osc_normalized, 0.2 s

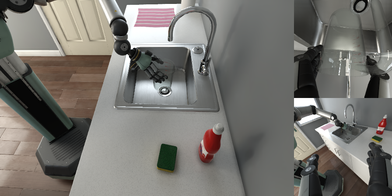R 501 -88 1248, -11 92 -37, 99 7 -12, 126, tips 0 -75 145, 23 74 147, 0 74 147, -23 74 147. L 506 623 984, 51 57 -65, -75 66 0, 109, tips 0 64 145, 23 -58 147, 0 -62 147, -23 -63 147. Camera 987 149 1608, -49 38 -78, 66 75 -5

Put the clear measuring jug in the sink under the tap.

[0.000, 0.002, 0.000, 0.000, 0.000, 0.000, -1.00, 0.000, 0.000, 0.000, 0.000, 0.000, 0.000, 0.000, 0.000, 0.000, 0.000, 0.000, 0.000, -0.094, 0.179, -0.185, -0.009, 0.000, 0.173, -0.50, 0.000, 0.000, 0.000, 0.000, 0.000, 0.000, 0.000, 0.000, 0.000, 0.000, 0.000, 0.000]
